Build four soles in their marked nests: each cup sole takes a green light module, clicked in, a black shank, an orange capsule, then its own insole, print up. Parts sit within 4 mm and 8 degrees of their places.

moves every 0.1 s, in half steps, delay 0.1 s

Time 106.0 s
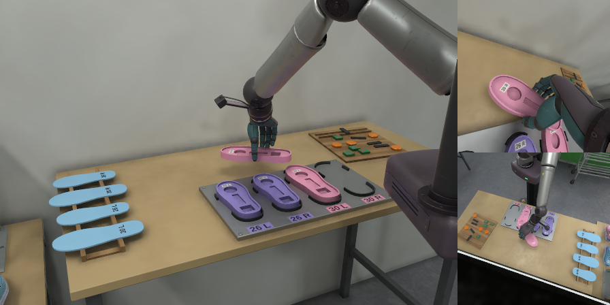C524 R520623532499600500521500598060t515510624i521586625m504584625r488583622l473583609e552511448

R619498469499552497500
R617498468501552498500
R619498469500554500500m500496500r500498500
R619498469500554500500
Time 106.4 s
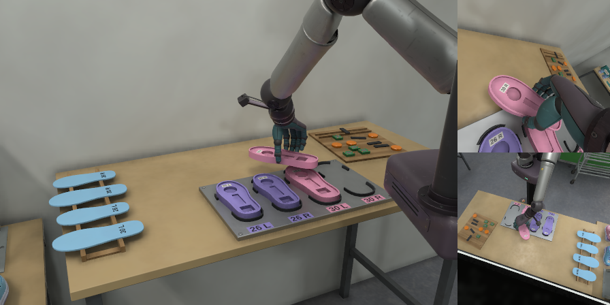C524 R539623527500600500548500587059t515510624i521585626m504583625r488582622l473581609e553508443

R619498469500552500500
R619498469500552500500e513484505
R617500470500552500500
R616504472500552500500
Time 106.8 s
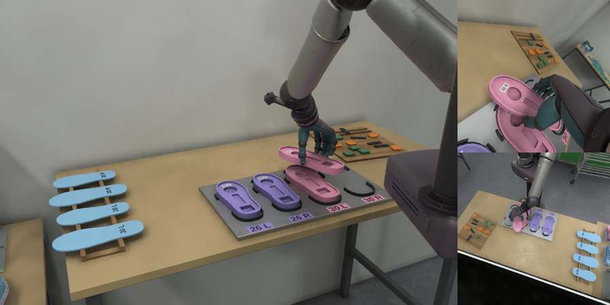C524 R558623522500600500572500570058t515510624i521584626m504582626r488581622l473581609e555506442

R609510471498550499500
R583522477498540499500
R556530485498530499500
R529530493501518498500
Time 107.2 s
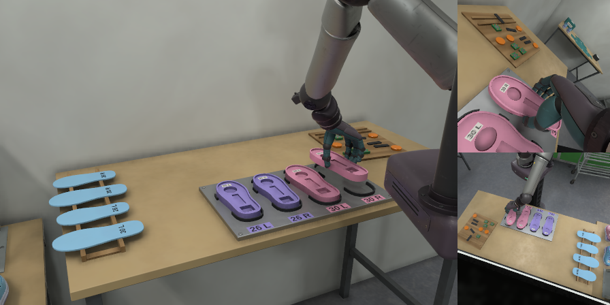C524 R575624518499600500588501547058t515511624i521584626m504582626r488581622l473581609e556505445

R512524495
hold
R502504496500500500500
R501500498
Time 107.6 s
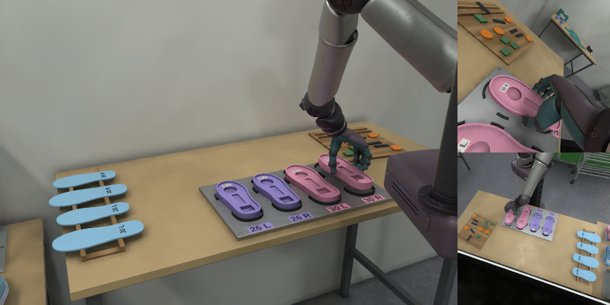C524 R579629517500600500592500540058t515511624i521584626m504582626r488581622l473581609e554509447

Rr500498500
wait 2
R503504499500498500500
R502510501
R502514501
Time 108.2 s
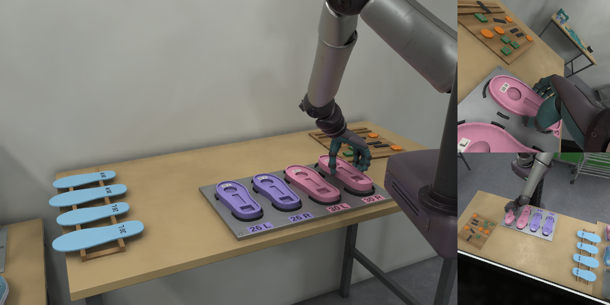C524 R579630517500600500591500540058t515511624i521584626m504582626r488581622l473581609e554509447

R502516501
R503514499
R503510499t500508500i500496500m500498500
Rt500503500i500499500m500499500r500499500
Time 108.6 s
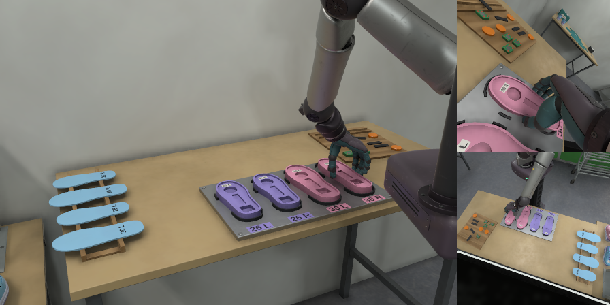C524 R579632517500600500591500541058t515511624i521584626m504582626r488581622l473581609e553511449

Rt500499500i500501500m500501500r500501500l500501500
Rt500497500i500503500m500503500r500504500l500504500
Rt500495500i500505500m500505500r500506500l500506500
Rt500488500i500512500m500512500r500513500l500512498
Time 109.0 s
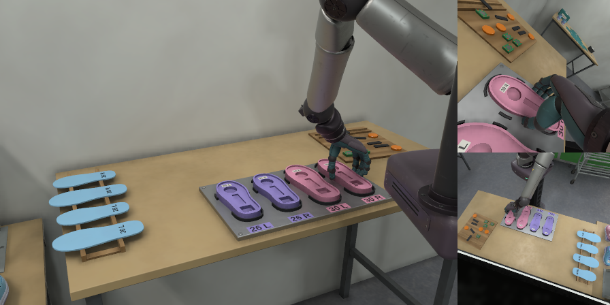C524 R579633517500600500591500541063t515508624i521587626m504584626r488584622l473584609e552511449

Rt500491500i500508500
hold
R501496498
R501486498
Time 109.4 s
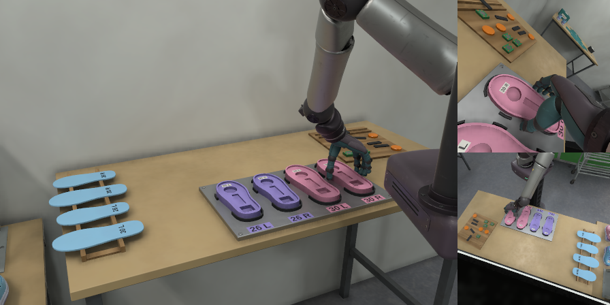C524 R579633517500600500591500541082t515498624i521595626m504595626r488595622l472594607e552511449

R501470498t500501500
R504452497t500501500
R504442497
R504446497
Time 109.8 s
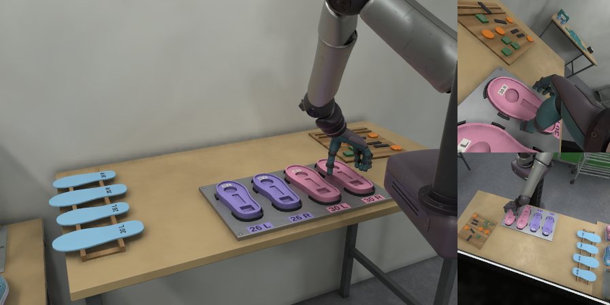C524 R579628517500600500591500541082t515499624i521595626m504596626r488595622l472594607e554509448

R503456499
hold
R501486498
hold
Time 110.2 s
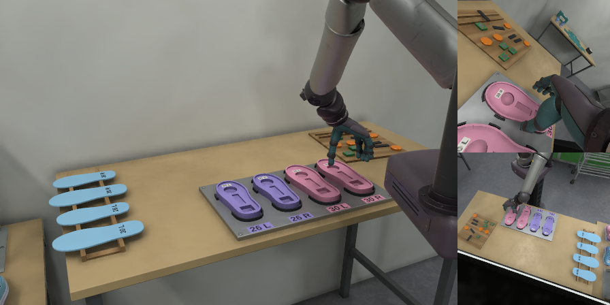C524 R579622517500600500591500541082t515499624i521595626m504596626r488595622l472594607e557504445

R501498498
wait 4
Rt500499500i499501500m500494499r500499500
Rt500495500i498505500m500472491r500482497l501494502
Rt500492500i496508499m501458474r501457482l503470501
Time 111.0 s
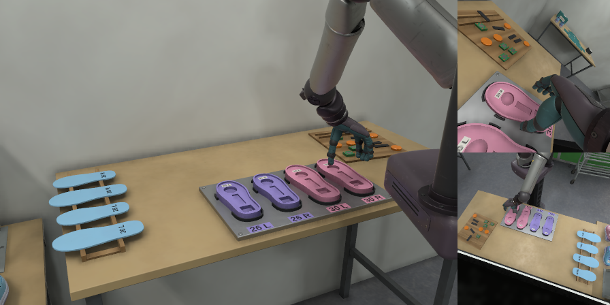C524 R579621517500600500591500541081t515499624i521596626m504594625r488595622l472594607e557503445

Rt500491499i495508498m502462458r502451458l507447481
Rm502478461r502469453l505456458
Rm501492478r502489469l503480457
Rm501497491r501498489l500498474
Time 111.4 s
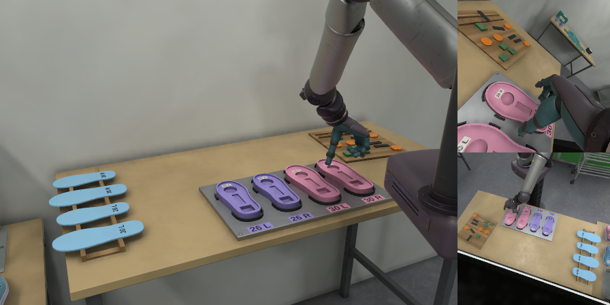C524 R579621517500600500591500541072t515489623i516605624m506546583r489542581l479540587e557503445

Rr500500498l500500493
R503498504t500510501i500495501m500500499r500500496l500501496
R505500523t500516501i500489502
R511502551500502500500t500514498i500487501r500500497
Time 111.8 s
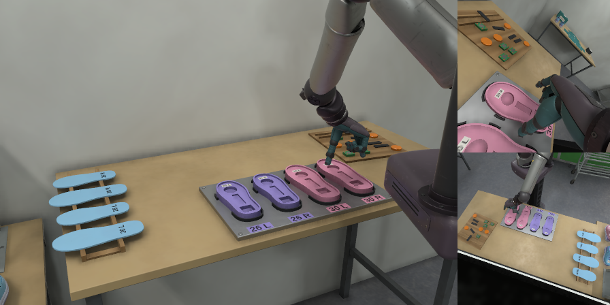C524 R579621517500600500591500541068t515491624i515604624m506543574r490540569l479538562e557503445

R517506589500504500500t500511493i500487494
R523510617500506500500t501512485i500489489
R527512635500506500500t501510485i501488483
R529510643500508500500t501511490i501490488
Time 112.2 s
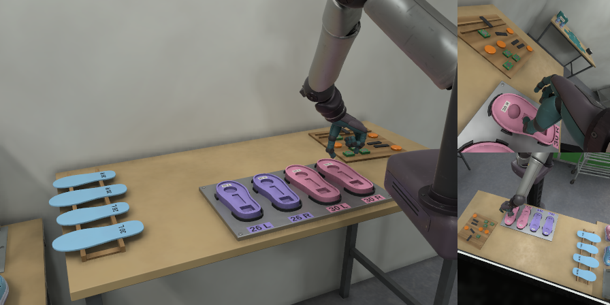C524 R580622529500600500592500539039t516511617i515585619m506544574r490540566l478539560e557507454

R528510645502508501500t500509496i501490494
R528510645502508501500t500506498i500500502m500500499
R528510645502506501500t501514496i501492497m500500497r500500498l501500498
R528510645502506501500t500501500i500496499m500499500r500501500l501500500
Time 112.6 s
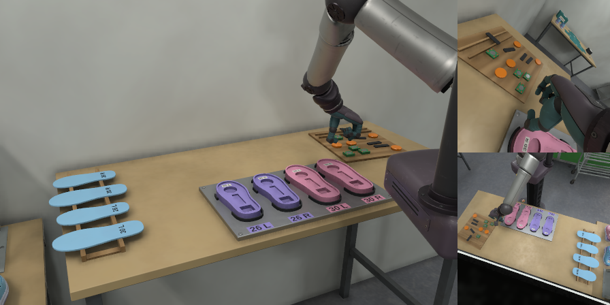C524 R585624552501600500594500535021t516522607i516574609m506544574r490540566l478539560e560516471

R528510645502506501500m500500501r500500501
R528512645502508501500t500497501i500497500m500500501r500500501
R527520642t501509497i502488496m500500498r500500497l500500498
R525528634502506501500t500499500i500501500m500500501r499500500l500499500
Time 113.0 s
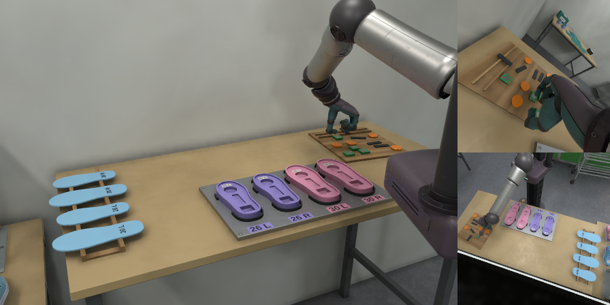C524 R589626576501600500595499531016t517525606i517569607m506543574r490540566l479539559e567529488

R519540599501506503500m500500501r500500501l500500501
R512546561
R505542528
R501528510502500501500
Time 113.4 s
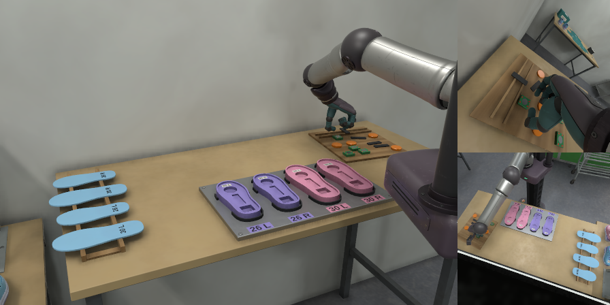C524 R593632594500600499596500528017t517524606i517569607m506543574r490540566l479539560e578547502

R499514502
hold
hold
hold
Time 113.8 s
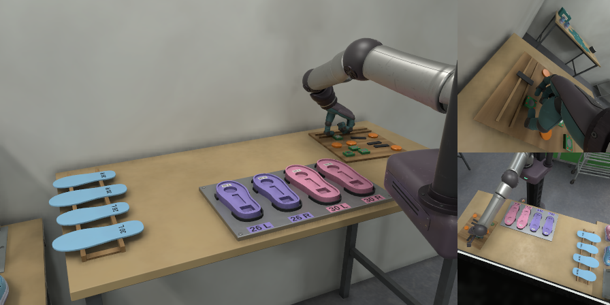C524 R592636596500600500596500528018t517524606i517570607m506543574r490540566l479539560e580552503

R503502499
R503506499
R503512499
R504512497
R502510496
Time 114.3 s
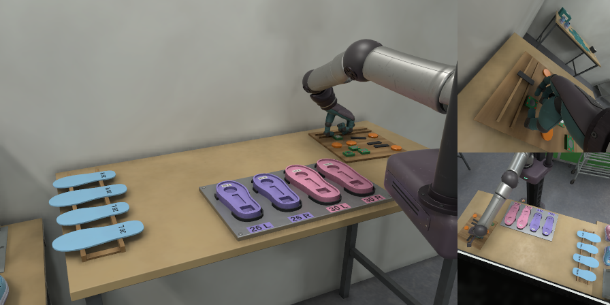C524 R592637596500600500596500528018t517524606i517570607m506543574r490540566l479539560e580553504

R502506496
hold
hold
Rt501505500i501496500
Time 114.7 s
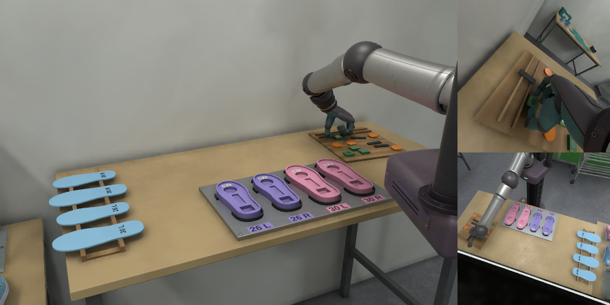C524 R592639596500600500596500528018t517524606i517570607m506543574r490540566l479539560e580554504

hold
Ri500495500
Rt500502500i500496500
Rt500498500i500499500
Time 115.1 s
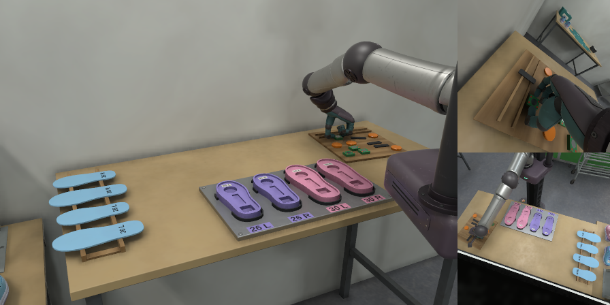C524 R592639596500600500596500528011t518528607i518566608m506543574r490540566l479539560e580554504

Rt500500499i501498499m500500498r500500498l500500498
R501496498t500502498m500500497r500500497
R501474498t500504499i500496499m500500497r500500497l501500497
R503448495500498500500m500500497r500500497
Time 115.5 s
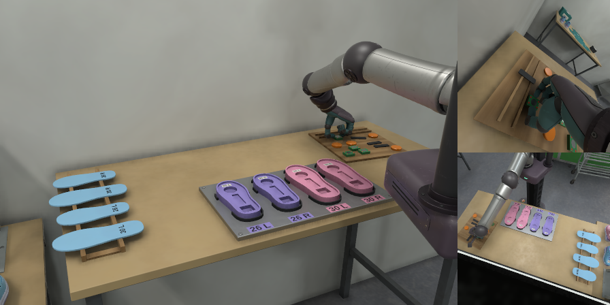C524 R592639596500600500596500528011t518528606i518565607m506543572r490540564l479539558e580554504

R507430483500484500500m500500497r500500497l501500498
R513428464500470500500t500504498i501495498m500500497r500500497l500500498
R517442443500456500500t500504498m500500497r500500497l500500498
R521458427500450500500m500500497l500500498
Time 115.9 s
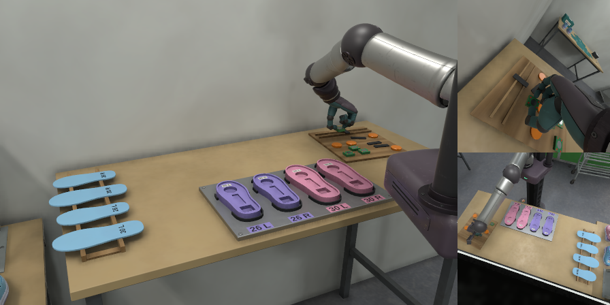C524 R593629593500600500593500537011t517528607i518565608m506543568r490540561l479539555e577543501

R523476417500448500500
R525488411500448500500m500501498r499501499l500501499
R526496410500450500500
R526498410500450500500
